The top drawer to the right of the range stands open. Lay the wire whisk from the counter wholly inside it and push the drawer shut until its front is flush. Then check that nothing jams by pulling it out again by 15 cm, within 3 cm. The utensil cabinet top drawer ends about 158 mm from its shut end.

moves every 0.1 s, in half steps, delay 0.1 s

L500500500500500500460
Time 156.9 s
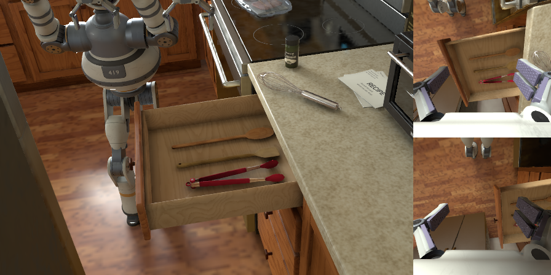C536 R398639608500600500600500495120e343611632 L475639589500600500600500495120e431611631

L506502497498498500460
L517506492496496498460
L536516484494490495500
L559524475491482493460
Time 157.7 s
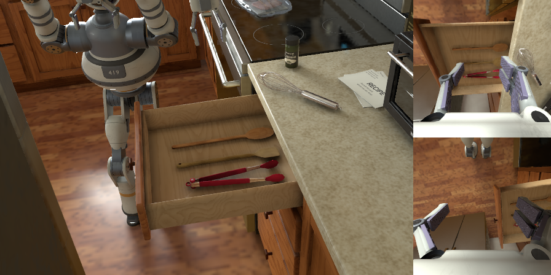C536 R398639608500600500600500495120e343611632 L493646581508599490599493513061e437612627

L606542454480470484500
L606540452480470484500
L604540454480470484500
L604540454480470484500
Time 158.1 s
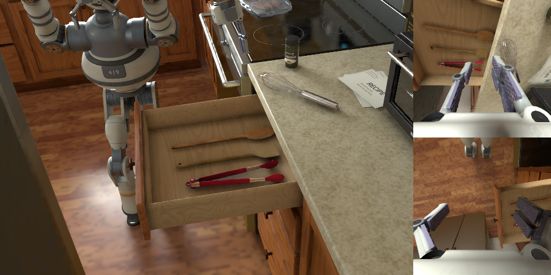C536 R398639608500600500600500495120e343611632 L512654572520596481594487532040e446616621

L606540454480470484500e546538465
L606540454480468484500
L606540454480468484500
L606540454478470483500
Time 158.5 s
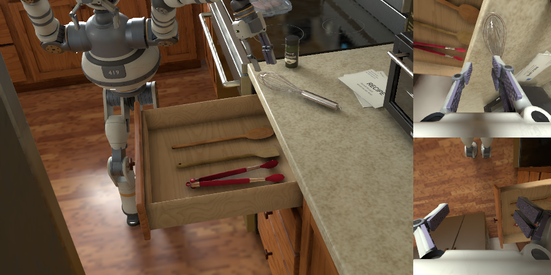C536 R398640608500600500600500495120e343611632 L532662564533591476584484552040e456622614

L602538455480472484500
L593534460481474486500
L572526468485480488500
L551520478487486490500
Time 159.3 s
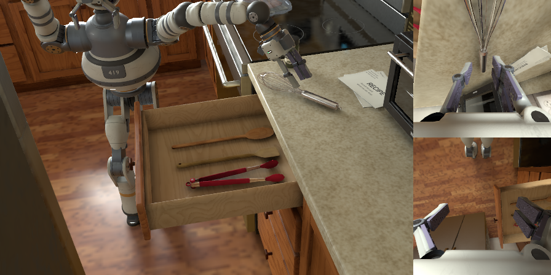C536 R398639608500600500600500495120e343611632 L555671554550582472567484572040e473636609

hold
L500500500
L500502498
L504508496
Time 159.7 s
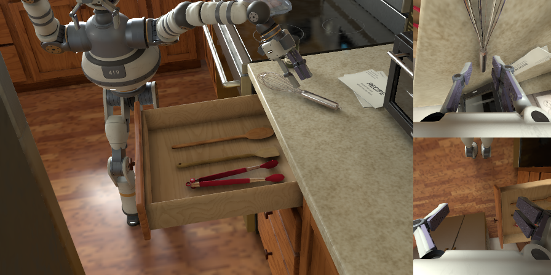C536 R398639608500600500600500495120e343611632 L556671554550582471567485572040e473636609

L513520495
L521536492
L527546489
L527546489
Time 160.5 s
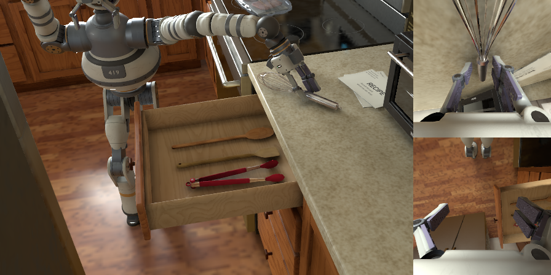C536 R398639608500600500600500495120e343611632 L562682551550582472567484572040e481644609

hold
hold
L500500500500500500460
hold
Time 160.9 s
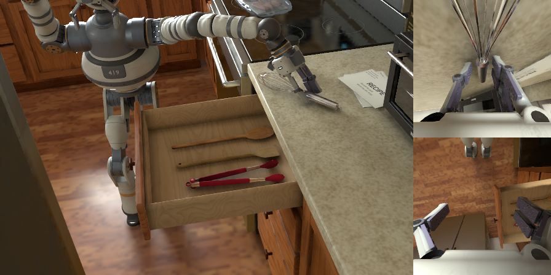C536 R398639608500600500600500495120e343611632 L563683551550582471567485572040e482645609

hold
hold
hold
hold
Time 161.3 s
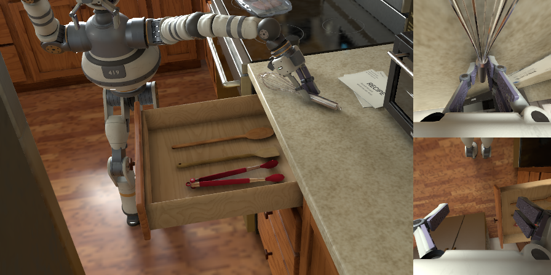C536 R398639608500600500600500495120e343611632 L563683551550582471567485572021e482646609

hold
hold
hold
hold
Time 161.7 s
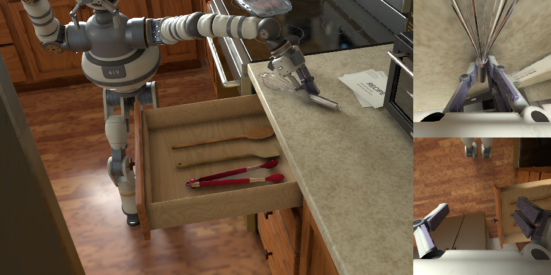C536 R398639608500600500600500495120e343611632 L563683551550582471567485572020e482646609

Re500500500 Le507484511
Le510478519
L500502500e518476522
Le518482522
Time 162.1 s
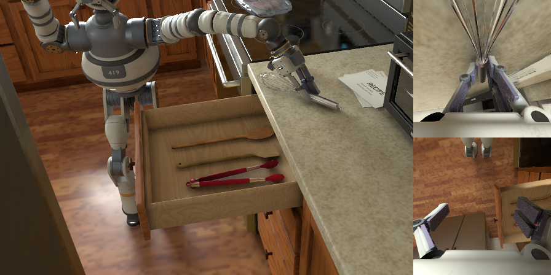C536 R398639608500600500600500495120e343611632 L563683551550582471567484573020e483643610

Le520484522
Le520488522
L500502500e522490523
Le524494523
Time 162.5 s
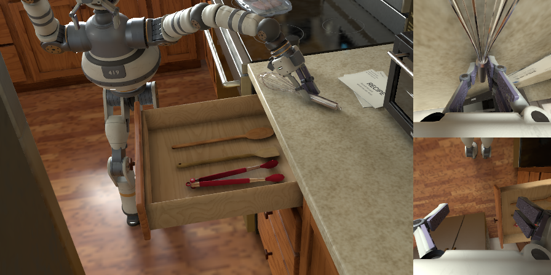C536 R398639608500600500600500495120e343611632 L563683551550582471567484573020e486640614

Le524498521
Le526502521
L498496504
L491486507502498500500
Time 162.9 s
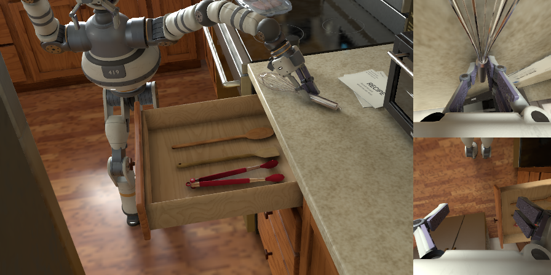C536 R398639608500600500600500495120e343611632 L563683550550582471567485573020e490639618

L472468515502490500500
L451448523500482500500
L426444530500478500500e443418526
L407450536502474500500e427418526
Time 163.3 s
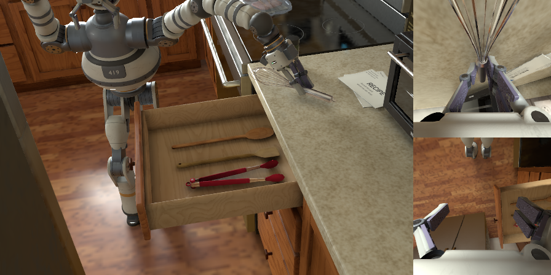C536 R399639608500600500600500495120e343611632 L557677553552582475561485577020e487632621

L393464536504472500500e413426520
L387472537502470500500
L383482537502470502500
L383492535502470502500
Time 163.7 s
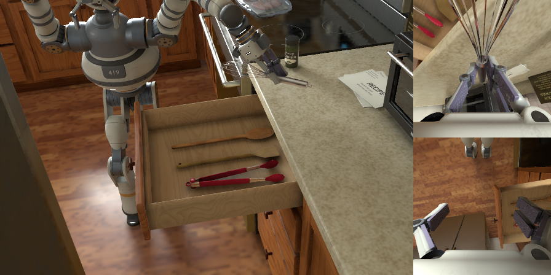C536 R398639608500600500600500495120e343611632 L537670560556581484547484587020e471617626

L383504535504470502500
L383514533502472502500
L385528533502472502500
L385538533502470502500
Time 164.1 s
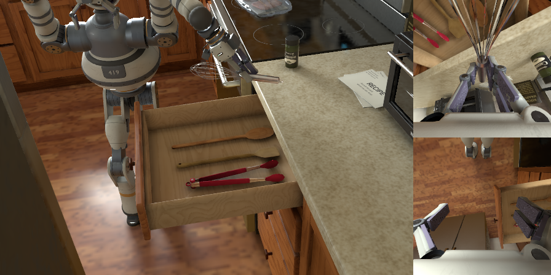C536 R398639608500600500600500495120e343611632 L515671566558581495530484594020e453611627

L394550532504470502500
L404564533502470502500
L419582535502468502500e442522483
L433594539502468500500e454528477
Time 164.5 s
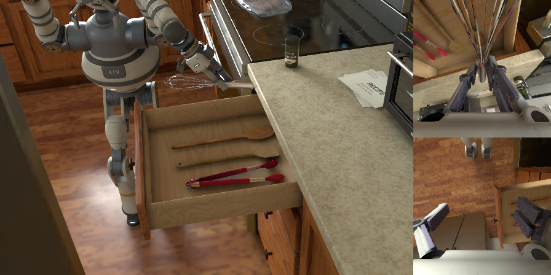C536 R398639608500600500600500495120e343611632 L498679571558582505514484598020e436612626

L452600535502470500500
L466598532502474502500
L481580526500480502500
L488556517500486502500
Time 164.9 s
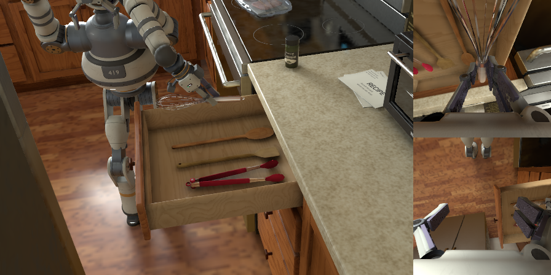C536 R398639608500600500600500495120e343611632 L487700579555581518493483598020e428619621

L493530509e505508489
hold
hold
hold
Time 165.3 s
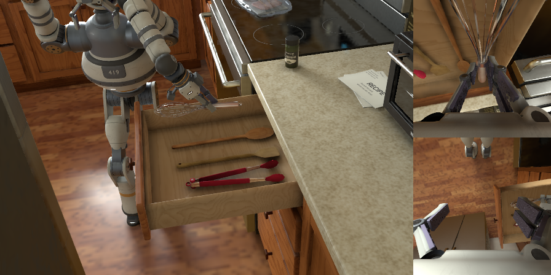C536 R398639608500600500600500495120e343611633 L486705580554582520489483598020e428621618

L500508500
L500522500e511506491
L500546500e518514480
L500564500e517524472
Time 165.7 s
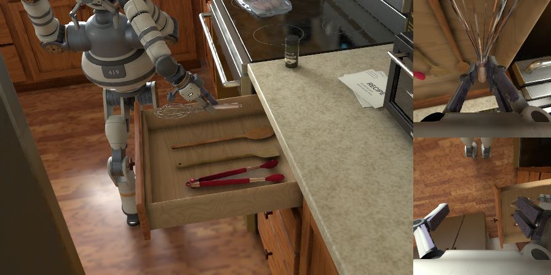C536 R398640608500600500600500495120e343611632 L486708580554582521489483598020e429621617

L500572500e518528468
L500572500e520530468
L498558500
L498542500
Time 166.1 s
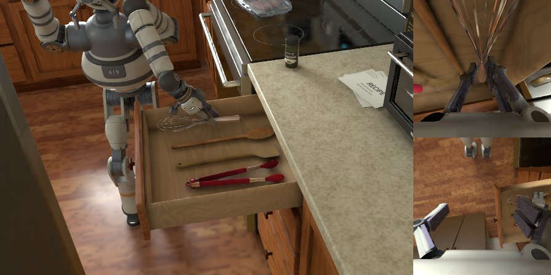C536 R398639608500600500600500495120e343611633 L486722580554581521488483598020e432626612

L498528500
L500520500e507510491
L500514500e511506493
hold
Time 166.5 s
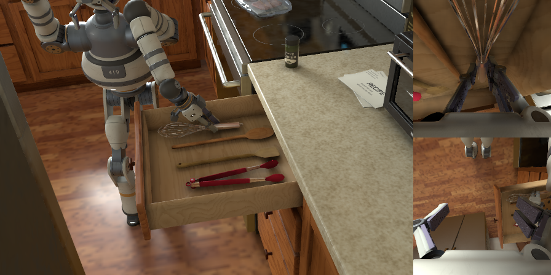C536 R398639608500600500600500495120e343611632 L486727580554582521489483598020e433630609

hold
hold
hold
L500498500500500500516
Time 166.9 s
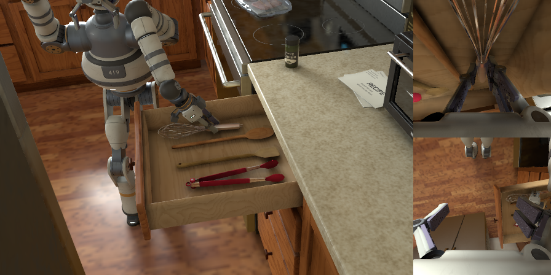C536 R398639608500600500600500495120e343611632 L486728580554582520489483598020e434630608

hold
hold
L500500500
hold
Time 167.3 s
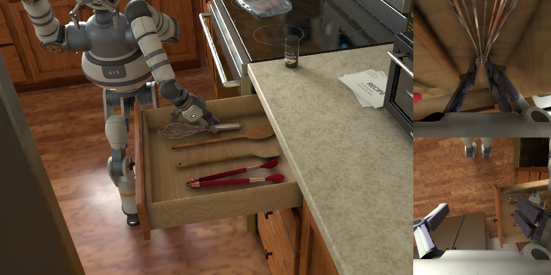C536 R398639608500600500600500495120e343611632 L486728580554582520489483598027e434630608

hold
hold
hold
L500488500
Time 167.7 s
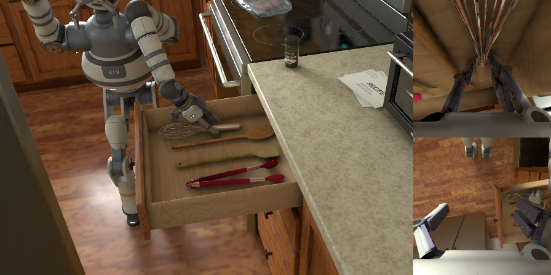C536 R398639608500600500600500495120e343611632 L486728580554582520489483598037e434630608

L498472500
L491448495502504498500
L479432488504512498500
L461432475508522497500e482468532
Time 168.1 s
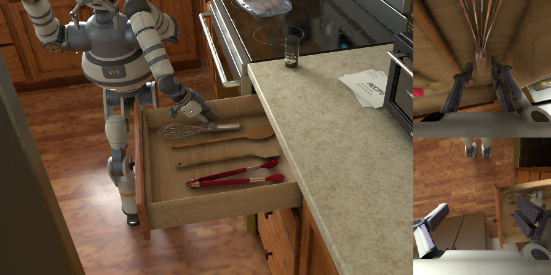C536 R398639608500600500600500495120e343611632 L485721580555581520490482598037e433627611

L446444466513532495500e485476526
L436454458515536494500e490484519
L435458456515538494500e494488513
L435456456513538493500e503488510
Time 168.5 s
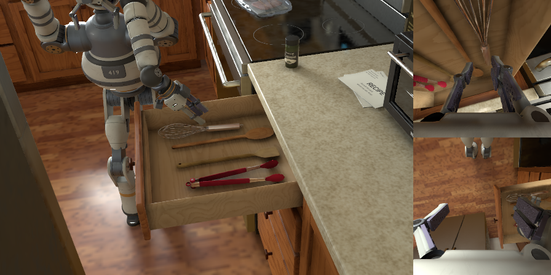C536 R398640608500600500600500495120e343611632 L475710573560578514509475596037e430622616

L432458458515540496500e511490507
L434460458515538496500e516494502
L435460456515538496500e519498496
L433458454513538493500e517502492
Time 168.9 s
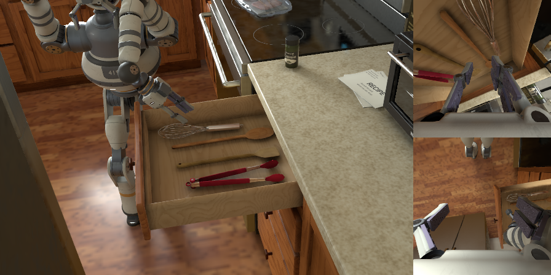C536 R398640608500600500600500495120e343611632 L462702565566575505532466588037e431621618

L431462456513540493500e516508488
L431468456513540495500e512514483
L434474458513536495500e514520480
L457484473508524497500e531522473
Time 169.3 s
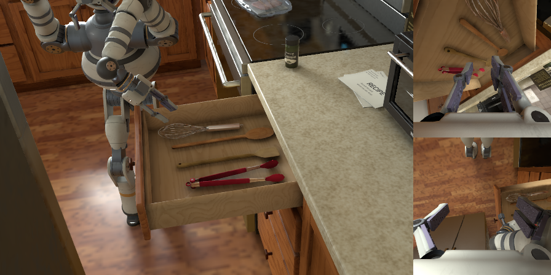C536 R398640608500600500600500495120e343611632 L449695557568573494552457574037e434622616

L479496488e554526468
Le568528468
Le570536468
Le566544467
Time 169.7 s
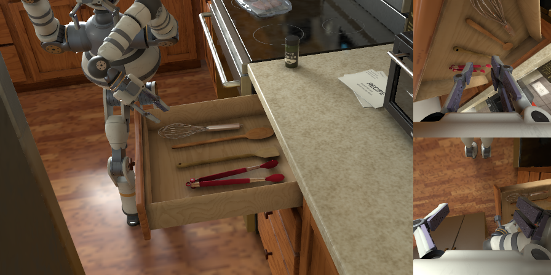C536 R399639608500600500600500495120e343611632 L445693554569572491557455569037e442626610

Le558552466
Le556556470
Le548560471
L494502495502504498530e529556473
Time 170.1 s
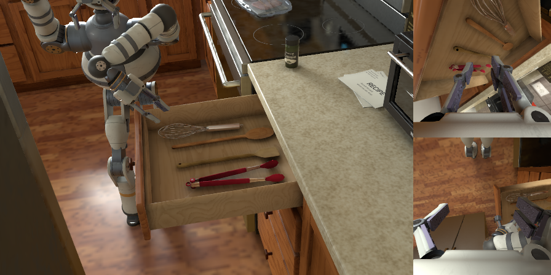C536 R398639608500600500600500495120e343611632 L445693554568572491557455569037e454635605

L472496483506516497500e486528484
L445492470511528495500e444498496
L426492459513536493500e415484502
L420494457513540493500e411484508
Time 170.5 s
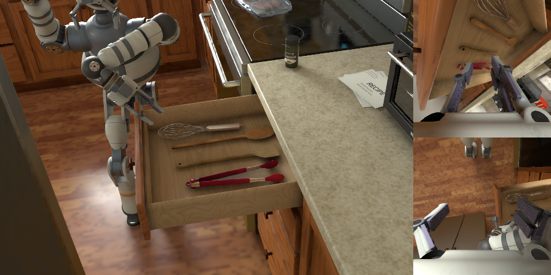C536 R398640608500600500600500495120e343611632 L439692551569571486563451560039e453641601

L420500457513540495500e417496507
L422508457513540495500
L424512457513540495500
L430524460513540495500e452538495
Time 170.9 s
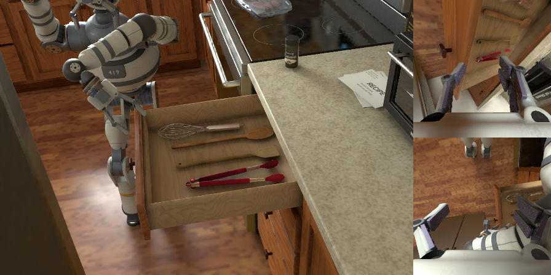C536 R398639608500600500600500495120e343611633 L424692542567571476574444538067e437640602

L442532461511540495500
L450544462513540495500
L456552465513542493500
L461562467513540495500
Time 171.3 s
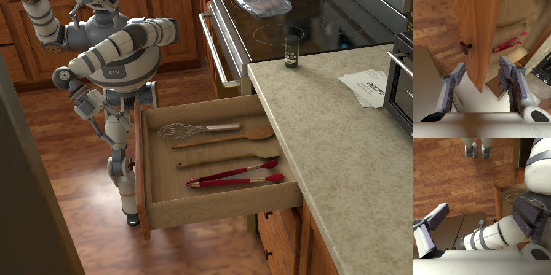C536 R398639608500600500600500495120e343611632 L415697536562571467578439517067e428647601

L471570471513540495500
L481570476511536495500
L488558483508530497500
L493540489506520499500
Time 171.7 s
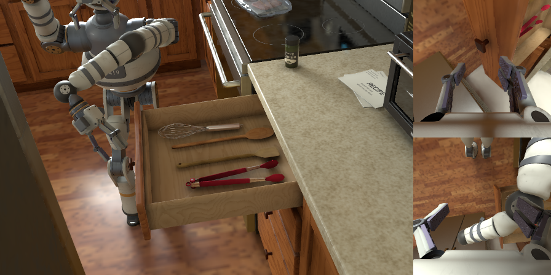C536 R398639608500600500600500495120e343611632 L408710530555572457576435489067e425654599

L497522494
hold
hold
hold
